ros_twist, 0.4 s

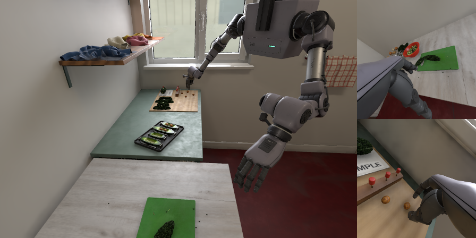R 19 -809 64, 0 0 -100, -36 -93 0, 21, tips 15 21 125, 23 71 126, 5 44 74, -11 40 66, -27 38 59. L 592 424 239, 0 0 -100, -100 0 0, 96, tips 15 12 123, 26 -105 124, 5 -106 125, -16 -106 122, -40 -102 103. Base. Camera 1002 683 674, -44 -76 -47, -86 51 -3

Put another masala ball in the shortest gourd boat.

right_twist: {linear: {x: 0.000, y: -0.009, z: -0.020}, angular: {x: 0.00, y: 0.00, z: 0.00}}
right_gripper: {position: 0.018}
right_thumb: {thumb_x: 0.000, thumb_y: 0.005, thumb_z: 0.000}
right_index: {index_x: 0.001, index_y: -0.005, index_z: 0.000}
right_middle: {middle_x: 0.000, middle_y: 0.000, middle_z: 0.000}
right_ring: {ring_x: 0.000, ring_y: 0.000, ring_z: 0.000}
right_little: {little_x: 0.000, little_y: 0.000, little_z: 0.000}
left_twist: {linear: {x: 0.000, y: 0.000, z: 0.000}, angular: {x: 0.00, y: 0.00, z: 0.00}}
left_gripper: {position: 0.096}
left_thumb: {thumb_x: 0.000, thumb_y: 0.000, thumb_z: 0.000}
left_index: {index_x: 0.000, index_y: 0.000, index_z: 0.000}
left_middle: {middle_x: 0.000, middle_y: 0.000, middle_z: 0.000}
left_ring: {ring_x: 0.000, ring_y: 0.000, ring_z: 0.000}
left_little: {little_x: 0.000, little_y: 0.000, little_z: 0.000}
cmd_vel: {linear: {x: 0.000, y: 0.000}, angular: {z: 0.000}}
